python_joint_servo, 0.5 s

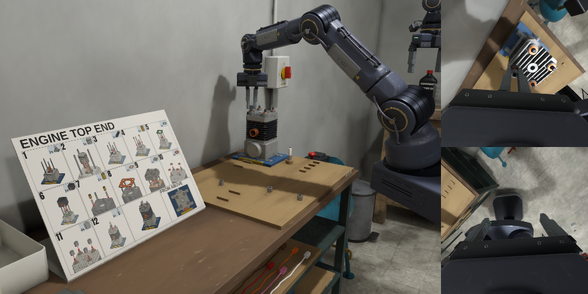R joints -14 5 20 99 -18 88 36, 341 -124 1210, 0 0 -100, 0 -100 0, 110. L joints 20 39 1 55 -20 80 -36, 556 447 1072, 0 0 -100, -34 -94 0, 13. Torso joints 575. Base. Camera -724 959 1298, 92 -28 -27, -29 -96 0
right.servo_j([-0.245, 0.084, 0.345, 1.733, -0.317, 1.534, 0.636])
right.gripper.move(0.110)
left.servo_j([0.344, 0.674, 0.025, 0.961, -0.357, 1.400, -0.630])
left.gripper.move(0.013)
torso.move(0.575)
base.move(0.000, 0.000, 0.000)

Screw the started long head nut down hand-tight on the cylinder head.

right.servo_j([-0.245, 0.083, 0.345, 1.734, -0.317, 1.533, 0.636])
left.servo_j([0.452, 0.686, 0.256, 0.955, -0.514, 1.441, -1.736])
left.gripper.move(0.000)
